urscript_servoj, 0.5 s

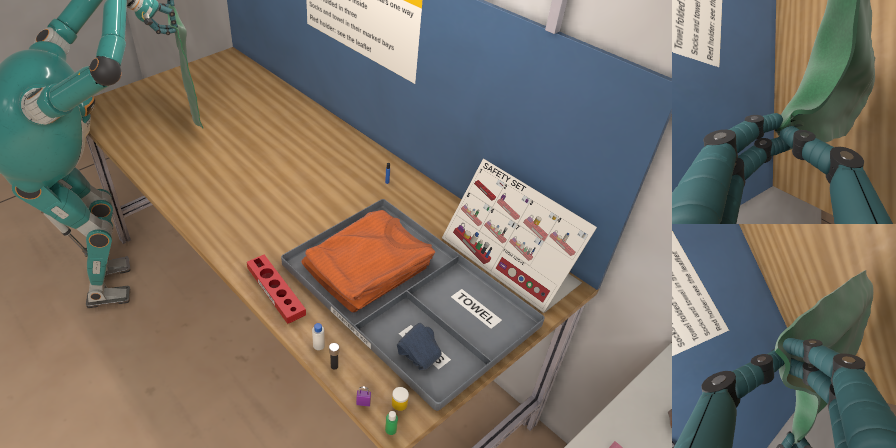R joints 136 61 -59 95 -94 94 69, 541 -86 482, 68 17 -71, -73 9 -68, 0, tips 0 -6 143, 12 7 145, -12 7 145. L joints 137 61 -60 95 -94 95 -101, 541 99 485, 69 -13 -71, -71 -28 -64, 0, tips 0 5 143, 12 -9 146, -12 0 143. Torso joints 427. Base. Camera 535 -2306 1488, 19 71 -68, 96 -27 -1
servoj([2.3651, 1.0565, -1.0275, 1.6602, -1.6380, 1.6410, 1.1994]) # right
rq_move(255) # right
set_thumb([0.000, -0.006, 0.143]) # right
set_index([0.012, 0.007, 0.145]) # right
set_middle([-0.012, 0.007, 0.145]) # right
servoj([2.3850, 1.0719, -1.0474, 1.6589, -1.6393, 1.6656, -1.7626]) # left
rq_move(255) # left
set_thumb([0.000, 0.005, 0.143]) # left
set_index([0.012, -0.009, 0.146]) # left
set_middle([-0.012, 0.000, 0.143]) # left
set_torso([0.427])
set_base([0.000, 0.000, 0.0000])

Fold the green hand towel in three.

set_thumb([0.000, 0.009, 0.135]) # right
set_index([0.012, -0.005, 0.139]) # right
set_middle([-0.012, -0.006, 0.139]) # right
set_thumb([0.000, -0.011, 0.134]) # left
set_index([0.012, 0.009, 0.138]) # left
set_middle([-0.012, 0.007, 0.139]) # left
set_base([0.000, 0.000, -0.0006])
